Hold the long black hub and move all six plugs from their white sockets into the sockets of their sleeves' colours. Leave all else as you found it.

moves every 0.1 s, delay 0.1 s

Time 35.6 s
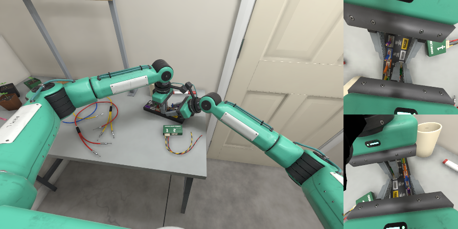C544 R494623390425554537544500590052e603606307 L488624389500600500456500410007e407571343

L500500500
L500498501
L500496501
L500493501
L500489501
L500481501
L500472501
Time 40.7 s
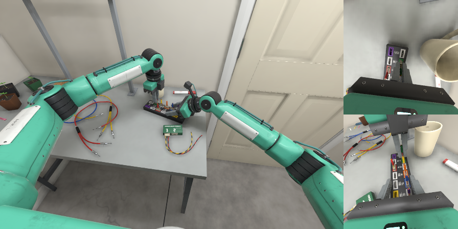C544 R495623389425556536544500590052e603606307 L477619404500600500544500590006e408573343

hold
hold
L501501500
L501502500
L500503500
L500503500
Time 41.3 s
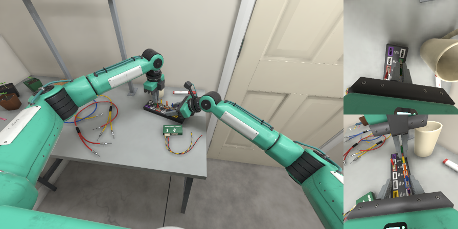C544 R495623389425556536544500590052e603606307 L477620404500600500544500590006e408573343

L500502499
L500501498
L500501499
L500502500
L500502500
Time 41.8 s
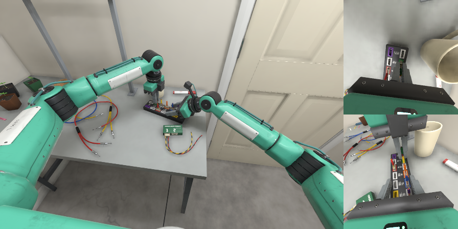C544 R495623389425556536544500590052e603606307 L477621404500600500544500590006e408573343

hold
hold
L500505499
L500508499
L500510499
L500511500
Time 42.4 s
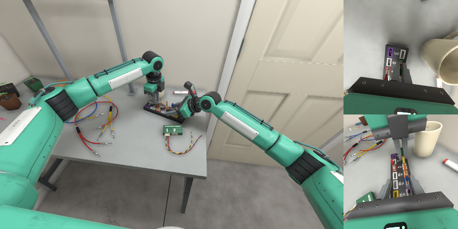C544 R495623390425556536544500590052e603606307 L477622404500600500544500590006e408574343

L500513499
R500509499 L500516499
L500516499
L500514499
L500507499
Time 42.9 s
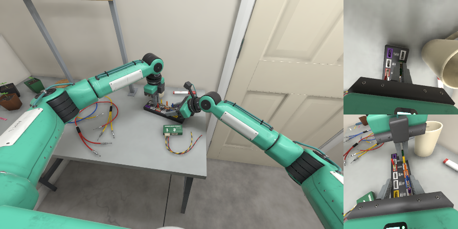C544 R494623390425556536544500590052e603606308 L477624405500600501544500590006e408575343

L500502499
L500500499
L500498499
hold
hold
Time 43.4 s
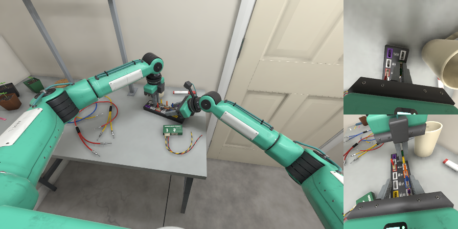C544 R494623389425556536544500590052e603606307 L477624404500600500544500590006e408575342

L500499499
L500499499500500500512
hold
hold
L500500500
L501500500e502497501
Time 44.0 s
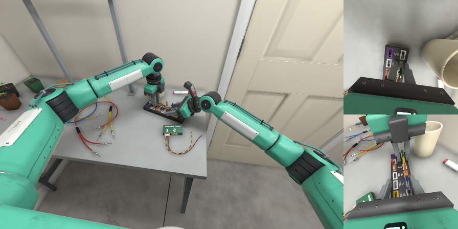C544 R494623389425556536544500590052e603606307 L477623404500600500544500590018e408575342

R501511499 L507498497
R501513499 L513495493
R501515499 L517499491
R501516499 L516504492
L510505495
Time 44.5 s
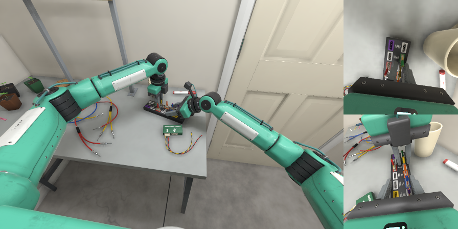C544 R494623390425555537544500590052e603606307 L482623401500600500544500590018e410575343

R501517499
hold
L500500500
L500500500500500500482
hold
hold
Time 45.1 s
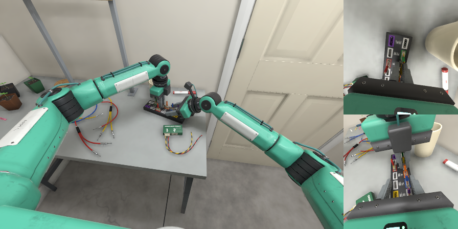C544 R494623390425554537544500590052e603606307 L484624401500600500544500590007e411575344

hold
L500500500
L500498500
L500496501
L500493501
L500489501
L500481501
L500472500
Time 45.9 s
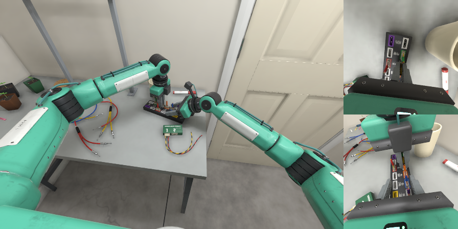C544 R494623390424554537544500590052e603606307 L484623400500600499544501590006e411575343

L500465500
L500470500
L499481501e503488503
L500486501
L500491500
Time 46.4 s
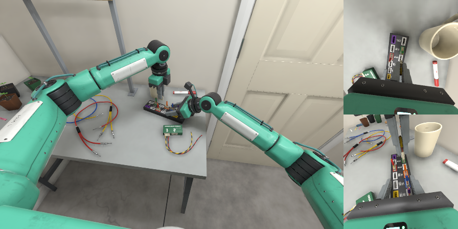C544 R494623390425554537544500590052e603606307 L484609401500600500544500590006e411569345

hold
hold
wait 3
L500501501
hold
hold
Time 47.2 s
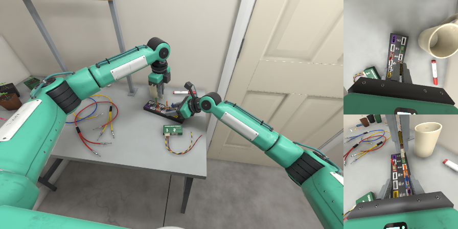C544 R494623390425554537544500590052e603606307 L484608401500600500544500590006e412568345

hold
R501509498 L501500498500515500500
R501502498498501496522 L503500496500531500500
R500497499 L506500492500545500500
R502494498 L509499489500553500500e501494501
R512492492500500498500 L512498485500557501500
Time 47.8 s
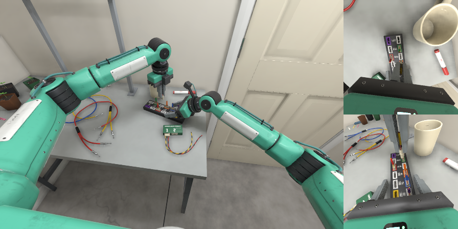C544 R495623389426557536545500590074e603605307 L485608399500600500575500566006e411567344

R524496486499500497500 L514498482499559501500
R530499484498500497500e525493488 L517499480499559500500
R529500485498500497500 L518500480499559500500
R518505490 L518500480499559500500
R506511496 L516500481500559501500e508498502
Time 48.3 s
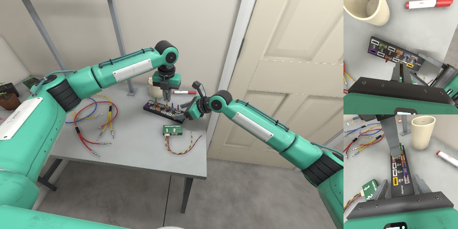C544 R506621383429561536545500589074e613602302 L493608390500600500594500466006e413565345

R500514499 L513500484500559500500e506494502
R499513500500500500460 L511500486499559500500
R499508499500500500460 L509500489499558500500
R500503499500500500460 L507502492500555500500
R500503499500500500490 L504508495500547500500
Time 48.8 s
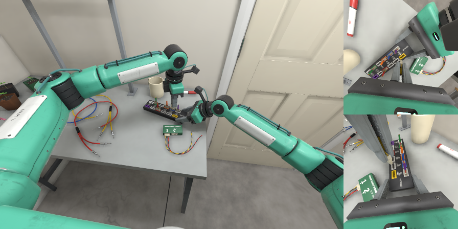C544 R507626383429561535545500589064e614604301 L500608383500600500515500401006e416564346

R500503499500500500490 L502514498500537500500
R500503499500500500490 L500519499500524500500
R500504499 L499521499500513500500e499506499
R500507499 L499518499500505500500e499505499
R500510499 L500512500e500506499
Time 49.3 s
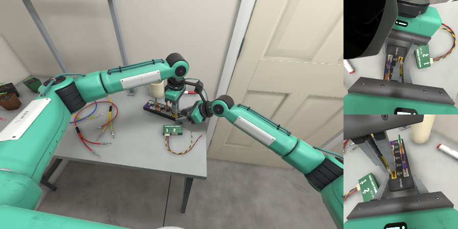C544 R507626383429561535545500590064e614604301 L502616381500600500457500410006e416567346

R500511499 L500507500
hold
hold
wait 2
L500499499500501500500
hold
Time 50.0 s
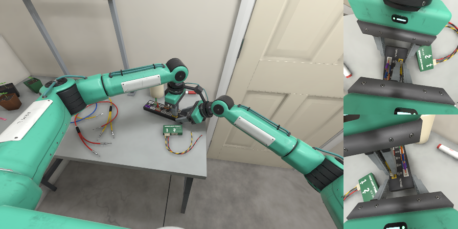C544 R507627383429561535545500590064e614605301 L501620382500600500456500410006e416568346

hold
L500499500
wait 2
L500501501500499500500
L499502502
L500503502
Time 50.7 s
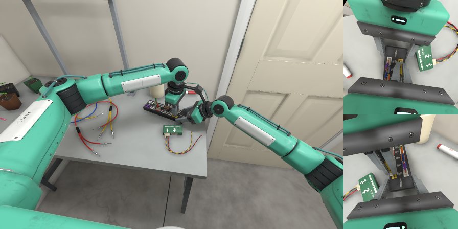C544 R507627383429561535545500590064e614605301 L502619382500600500456500410006e416568346

L500503501
hold
L499501499
L499502499
L500503500
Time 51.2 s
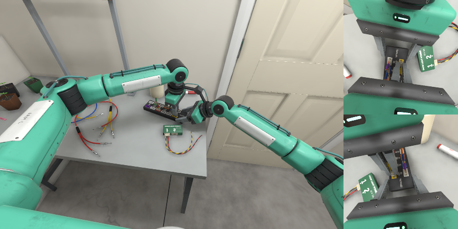C544 R507627383429561535545500590064e614605301 L501620382500600500456500410006e417569346

hold
hold
L500505500
L500508500
L500510500
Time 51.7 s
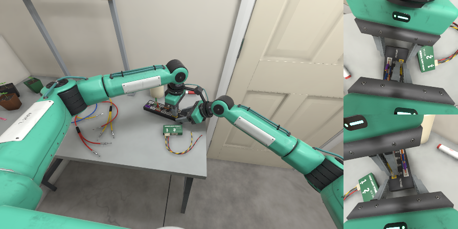C544 R507627383429561535545500590064e614605301 L501621383500600500456500410006e417569346

L500511500
L500513500
L500516500
L500516500
L500513500
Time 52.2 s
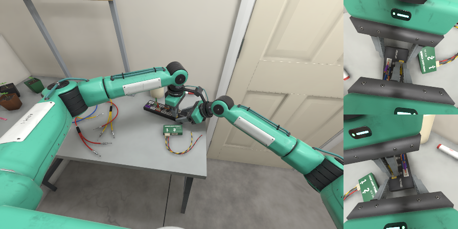C544 R507627384429561536545500590064e614605302 L502623383500600500456500410006e417571346

L500507500
L500502500
L500500500
L500498500
hold
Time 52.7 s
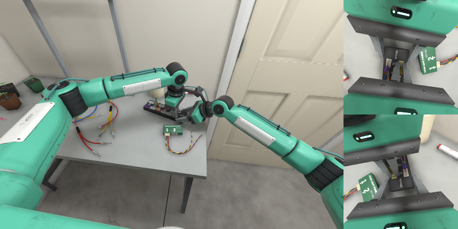C544 R507626383429560535545500590064e614605301 L501624383500600500456500410006e417571346

hold
L500499500
L500499500500500500512
hold
hold
hold
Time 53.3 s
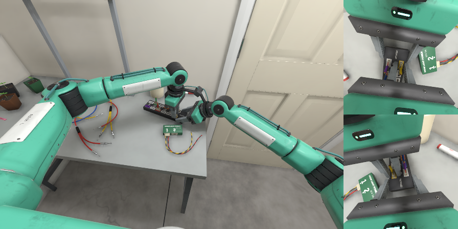C544 R507627383429560535545500590064e614605301 L501623382500600500456500410018e416571346

L500499500
L500491500
L500481499
L499472499
L500470501
L504478508
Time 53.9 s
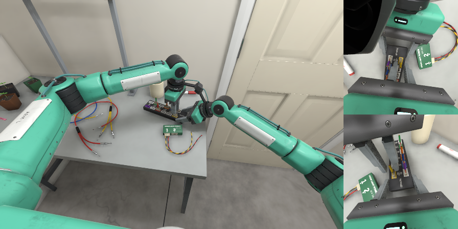C544 R507627383429560536545500590064e614605301 L501615382500600500456500410018e416568346

L508490515
L509500518e516496503
L508505517e516497503
L505514511
L502524504
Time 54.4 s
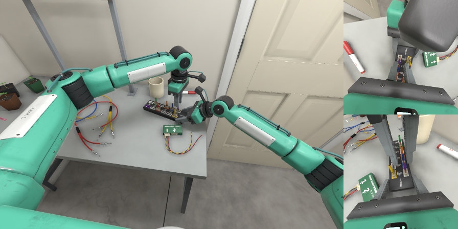C544 R507627383429560536545500590064e614605301 L505612390500600499456499410018e422564348

L499526500
L499522499
L500514499
L500510499
hold
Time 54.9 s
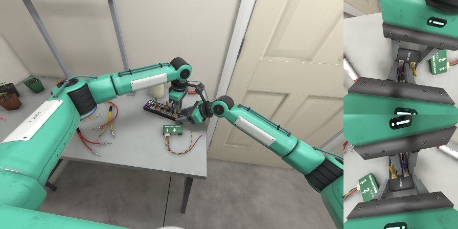C544 R507627383429560536545500590064e614605301 L505623390500600500456500410018e423569347

hold
hold
hold
L500500500500500500482
hold
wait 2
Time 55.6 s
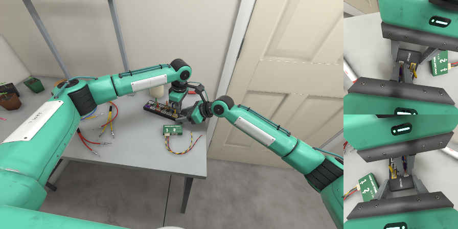C544 R507627383429560536545500590064e614605301 L505624390500600500456500410008e423570347

hold
L500498500
L500496500
L500493500501500500500
L500489500
R500511499499500498500 L500480500
L500472500
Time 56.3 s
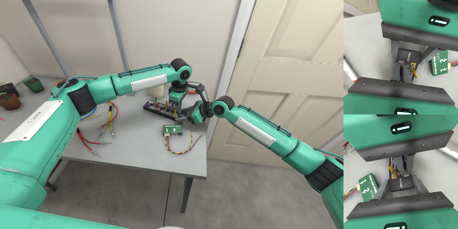C544 R507626383428559536544500590064e614605300 L505623390500600500456500410007e423570347

L500466499
L499474499
L499481500
L499485500e504490502
L500490500
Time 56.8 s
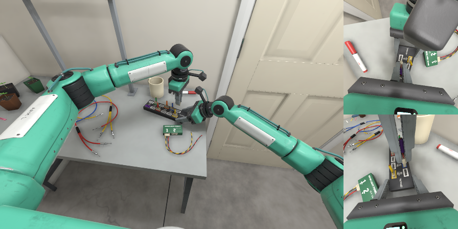C544 R507627383429560536545500589064e614605301 L505609390500600500456500410007e423564348

hold
hold
hold
hold
L496500500500485500500
L491500501500469500500
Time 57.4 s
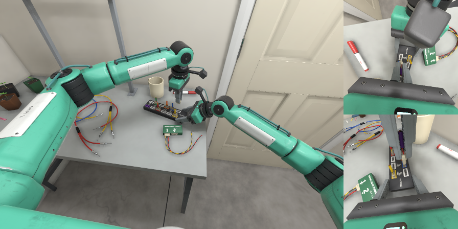C544 R507627383429560536545500589064e614605301 L505608390500600500458500409007e423562348

L484500503500455500500
L479500505500448500500e485501497
L473500507500443499500
L468499508500442499500
L463500509500441500500
